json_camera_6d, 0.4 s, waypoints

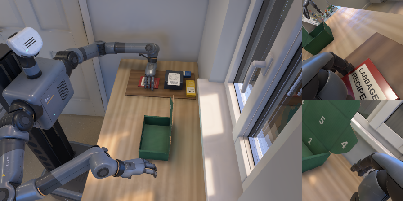R -43 312 983, 24 61 75, 94 -33 -3, 94, tips 17 -8 123, 29 101 125, 6 102 124, -18 102 121. L -18 -129 1537, -1 68 74, 14 -73 67, 96, tips 17 12 122, 29 -101 125, 6 -101 124, -20 -126 112. Base. Camera 1896, 0 -67 -74
{"right": {"position": [-0.043, 0.312, 0.983], "rotation": [-0.232, -0.715, 0.659, 0.942, -0.334, -0.031], "gripper": 0.094, "thumb": [0.017, -0.008, 0.123], "index": [0.029, 0.101, 0.125], "middle": [0.006, 0.102, 0.124], "ring": [-0.018, 0.102, 0.121]}, "left": {"position": [-0.018, -0.129, 1.537], "rotation": [-0.990, -0.106, 0.089, 0.138, -0.729, 0.670], "gripper": 0.096, "thumb": [0.017, 0.012, 0.122], "index": [0.029, -0.101, 0.125], "middle": [0.006, -0.101, 0.124], "ring": [-0.020, -0.126, 0.112]}, "base": [0.000, 0.000, 0.000]}

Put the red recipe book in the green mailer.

{"right": {"position": [-0.043, 0.312, 0.983], "rotation": [-0.232, -0.715, 0.659, 0.942, -0.334, -0.031], "gripper": 0.093, "thumb": [0.017, -0.009, 0.124], "index": [0.029, 0.101, 0.125], "middle": [0.006, 0.102, 0.124], "ring": [-0.018, 0.102, 0.121]}, "left": {"position": [-0.018, -0.140, 1.527], "rotation": [-0.990, -0.106, 0.089, 0.138, -0.734, 0.665], "gripper": 0.081, "thumb": [0.018, 0.001, 0.124], "index": [0.028, -0.096, 0.126], "middle": [0.006, -0.097, 0.124], "ring": [-0.020, -0.127, 0.112]}, "base": [0.000, 0.000, 0.000]}
